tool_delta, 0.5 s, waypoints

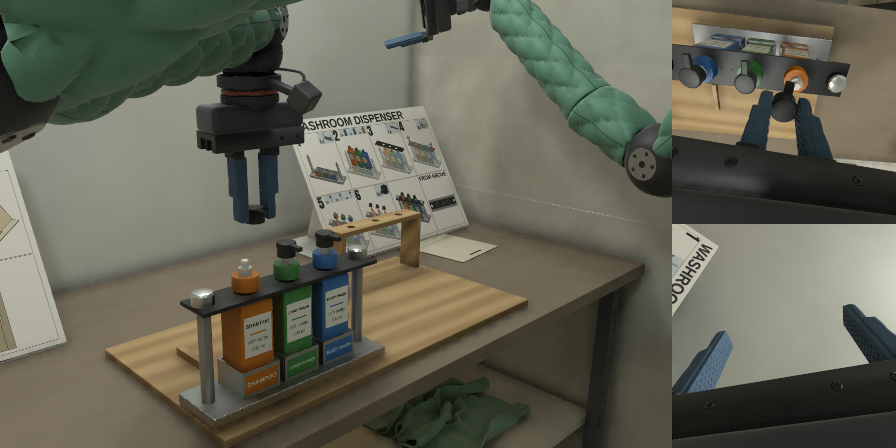R 100 -23 1392, -96 25 -9, -19 -88 -43, 110. L -93 200 756, 1 100 0, -81 1 -58, 24. Base. Camera 444, 0 28 96, 100 0 0

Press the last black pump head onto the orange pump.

R499499500501500499500 L500518536500500486476 B500500500
